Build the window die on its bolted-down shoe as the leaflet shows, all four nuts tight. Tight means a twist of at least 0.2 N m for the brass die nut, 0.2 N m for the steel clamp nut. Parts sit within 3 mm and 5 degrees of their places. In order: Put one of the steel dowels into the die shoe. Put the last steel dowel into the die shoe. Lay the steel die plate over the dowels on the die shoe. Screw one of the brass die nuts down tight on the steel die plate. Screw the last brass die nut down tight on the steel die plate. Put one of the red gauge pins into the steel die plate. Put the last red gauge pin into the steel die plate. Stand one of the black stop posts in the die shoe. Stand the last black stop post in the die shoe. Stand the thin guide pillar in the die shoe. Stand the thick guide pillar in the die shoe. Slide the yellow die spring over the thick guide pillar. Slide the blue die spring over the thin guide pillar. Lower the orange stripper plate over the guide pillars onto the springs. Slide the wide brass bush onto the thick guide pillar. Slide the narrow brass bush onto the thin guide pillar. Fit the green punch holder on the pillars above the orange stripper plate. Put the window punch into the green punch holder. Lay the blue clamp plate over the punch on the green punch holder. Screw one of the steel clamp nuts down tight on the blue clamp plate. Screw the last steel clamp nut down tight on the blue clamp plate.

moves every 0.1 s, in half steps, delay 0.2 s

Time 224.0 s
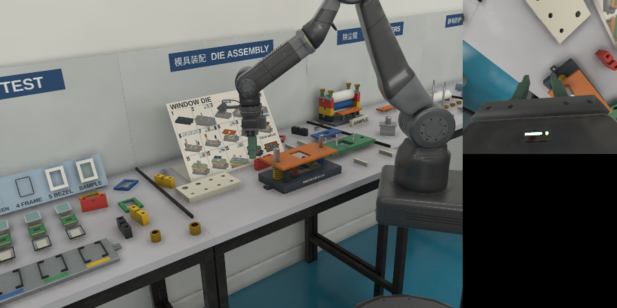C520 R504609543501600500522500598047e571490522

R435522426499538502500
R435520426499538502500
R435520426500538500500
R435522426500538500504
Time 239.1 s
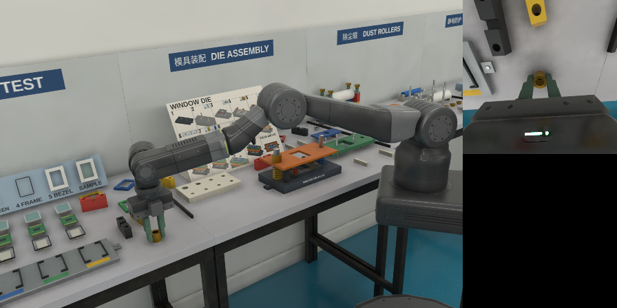C520 R436642490500600500585500552026e525556494

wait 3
R516456510
R532416522
R552408538
R567430549
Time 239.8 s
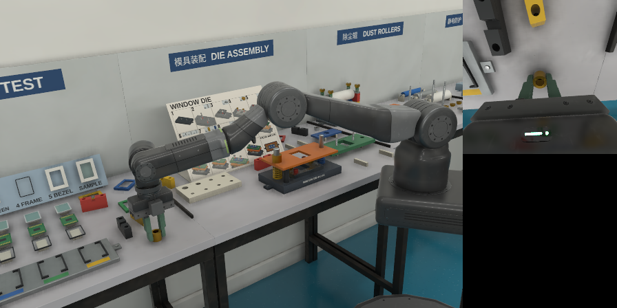C520 R438636491500600500585500552026e528545496

R578446555
R583458559
R586468562
R588472563
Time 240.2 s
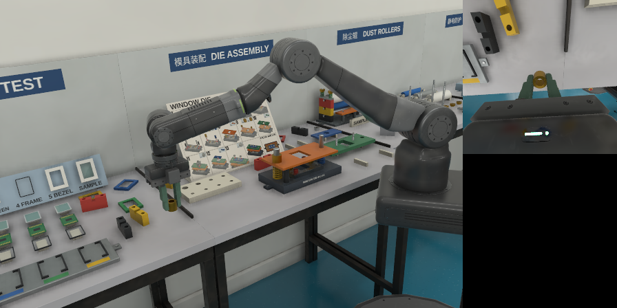C520 R453622502500600500585500552026e539521503

R588474563
R588476563
R588476563
R586476562
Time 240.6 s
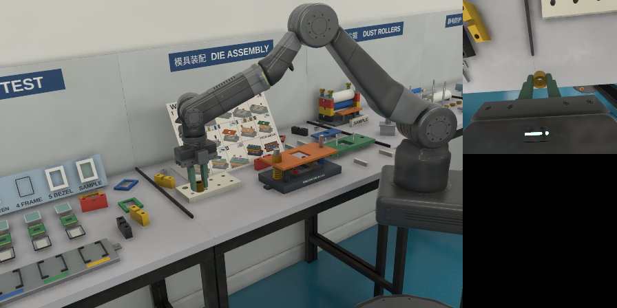C520 R471616516500600500585500552026e551505510

R586476562
R588478563
R588478563
R588476563
